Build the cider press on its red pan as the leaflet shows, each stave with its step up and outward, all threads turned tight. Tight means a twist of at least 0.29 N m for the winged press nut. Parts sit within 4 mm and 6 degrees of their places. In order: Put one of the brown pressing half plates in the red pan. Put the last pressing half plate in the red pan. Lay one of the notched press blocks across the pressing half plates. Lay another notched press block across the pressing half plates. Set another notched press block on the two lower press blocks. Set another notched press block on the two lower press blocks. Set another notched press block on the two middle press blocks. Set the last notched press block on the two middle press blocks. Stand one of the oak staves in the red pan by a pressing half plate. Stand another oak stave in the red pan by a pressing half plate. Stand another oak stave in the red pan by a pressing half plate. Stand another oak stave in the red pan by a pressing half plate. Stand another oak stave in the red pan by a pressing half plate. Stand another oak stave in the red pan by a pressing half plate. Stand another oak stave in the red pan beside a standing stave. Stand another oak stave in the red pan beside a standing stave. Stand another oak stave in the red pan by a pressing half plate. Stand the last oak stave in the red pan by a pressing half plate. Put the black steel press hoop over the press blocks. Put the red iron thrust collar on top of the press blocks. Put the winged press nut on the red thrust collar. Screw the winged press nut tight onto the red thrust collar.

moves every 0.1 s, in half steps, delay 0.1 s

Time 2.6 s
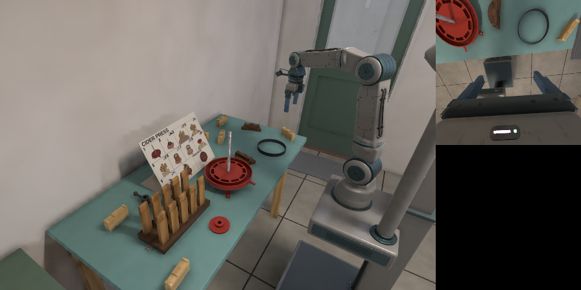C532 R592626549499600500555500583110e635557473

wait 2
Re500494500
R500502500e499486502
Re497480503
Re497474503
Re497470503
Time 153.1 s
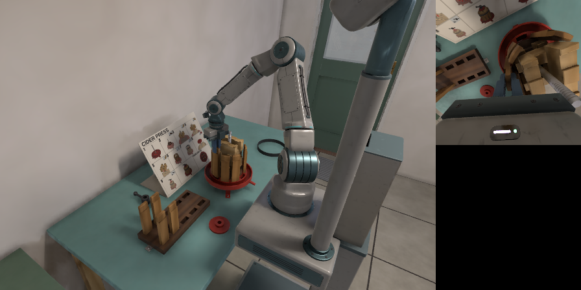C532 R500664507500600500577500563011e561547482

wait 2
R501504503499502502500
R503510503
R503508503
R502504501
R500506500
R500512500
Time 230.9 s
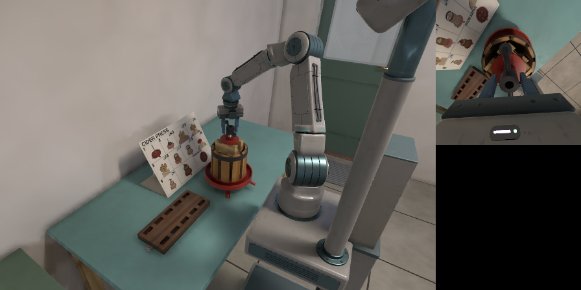C532 R516645520500600500598499522050e569540467

R500474500
R496462501
R490458499
R473466493
R449484488
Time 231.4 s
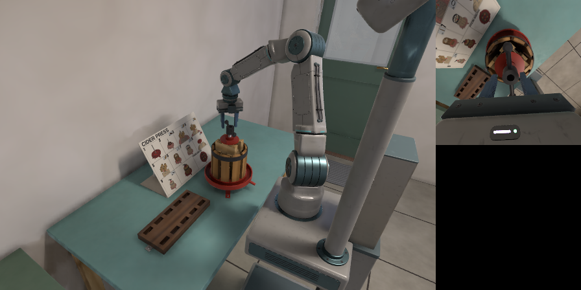C532 R514637520501600500598499522050e569538464

R443506488499500502460
R456526499499500502460
R477536505500500500467e490520532
R490534505
R503524524
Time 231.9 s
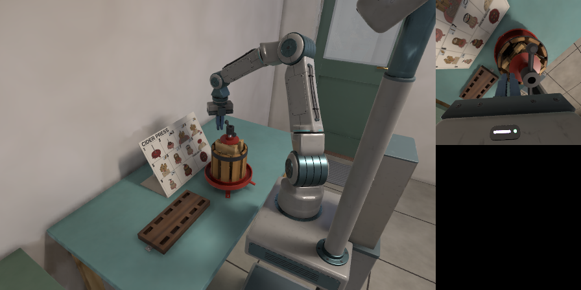C532 R503641519500600500598500522000e564541469

R517512554
R539504569
R561500559
R577498529
R585500498
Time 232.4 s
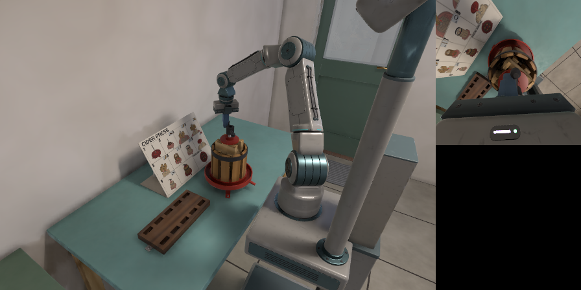C532 R513643531500600500598500522000e566545475

R577500468e541472456
R557500438
R529500421
R498500415
R465500426
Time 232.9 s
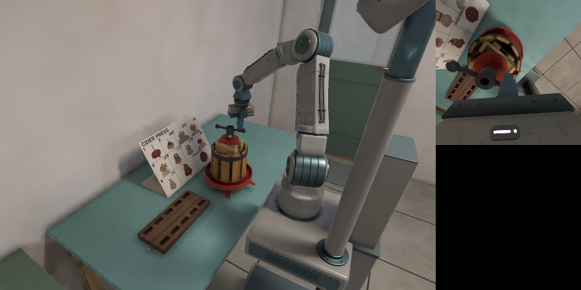C532 R527644520500600501598500522000e574538463

R438500443
R423502471
R416502501
R425502533e474532561
R441502561
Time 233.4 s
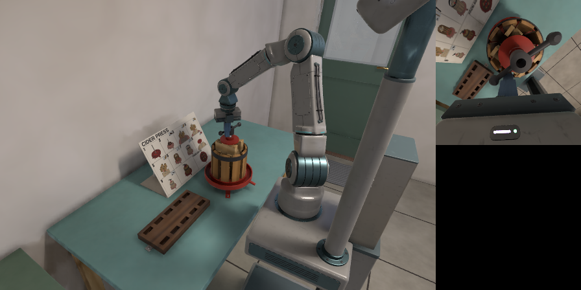C532 R510644510501600500598499522000e567537461

R471502579
R502502585
R535502574
R562500557
R579500529
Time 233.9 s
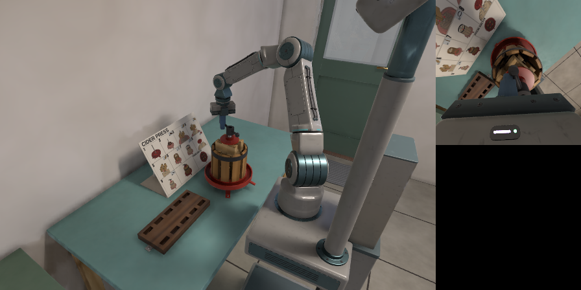C532 R509644529500600500598500522000e565546475

R585500498e546480475
R576500465
R559500439500500500500
R529500423
R497500417
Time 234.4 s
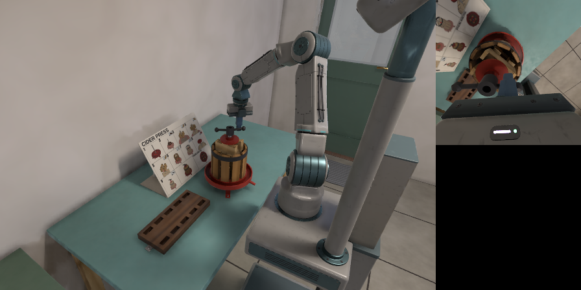C532 R527645523500600500598500522000e574540467

R465500424
R439500441
R423502471e474508517
R415502502e472522543
R424502535e471532558
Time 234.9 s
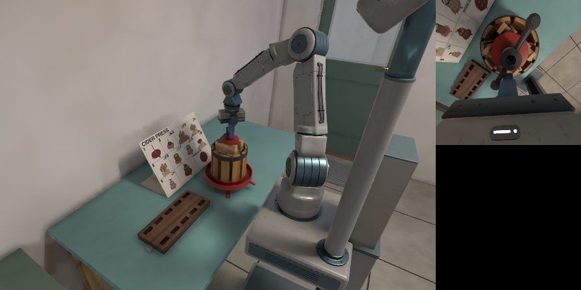C532 R514645509500600500598500522000e569536460

R441502559
R471502577
R502502585
R535502576
R562502557
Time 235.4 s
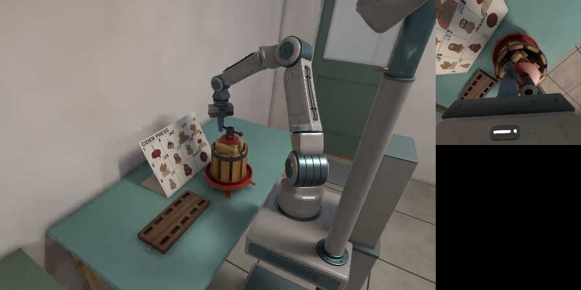C532 R505645524500600500598500522000e564545475

R577500529e543494497
R584500499
R575500467
R559500439
R529500421
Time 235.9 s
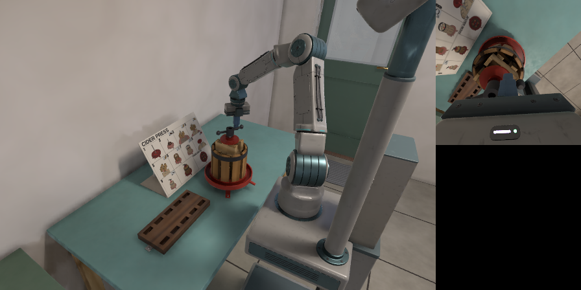C532 R525646527500600500598500522000e574542472

R498500415
R465500424
R438500443e479494487
R423502471
R418502501
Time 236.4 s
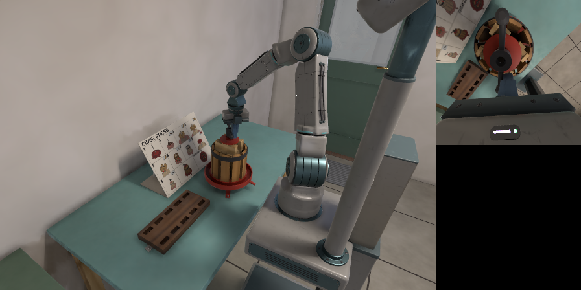C532 R518646509500600501598500522000e571536460

R425502533
R441502561
R465502558
R484500531
R498500508
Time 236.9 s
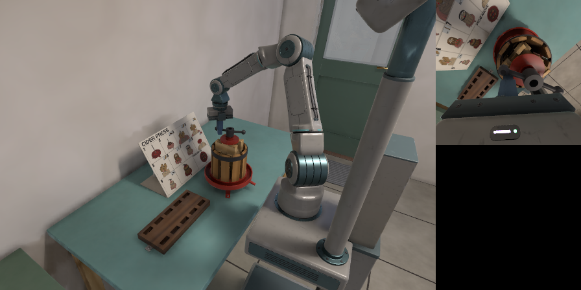C532 R503646519500600499598500522000e564543472

hold
hold
R500500500
hold
R503500505
R512500535e510514520
